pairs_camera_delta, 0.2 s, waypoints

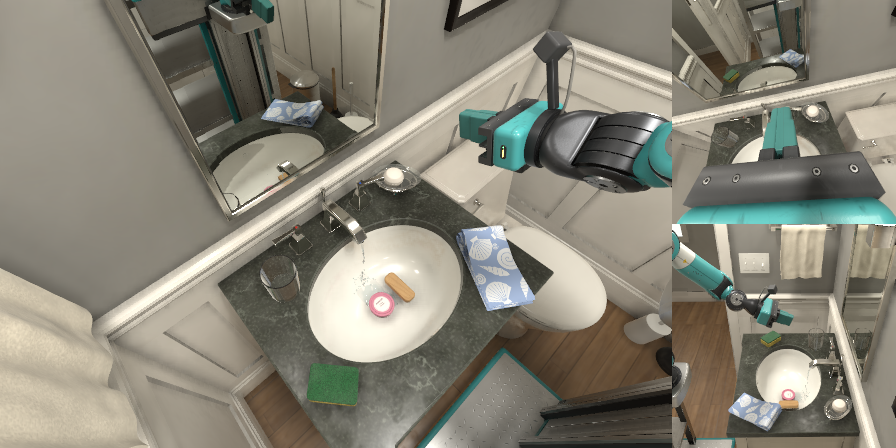R 198 -147 473, -54 -39 75, 80 -51 31, 0. Camera 1567, -4 -57 -82

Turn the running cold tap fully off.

position x=-5 y=+30 z=+114 rotation rx=-7.9 ry=+2.6 rz=-4.7
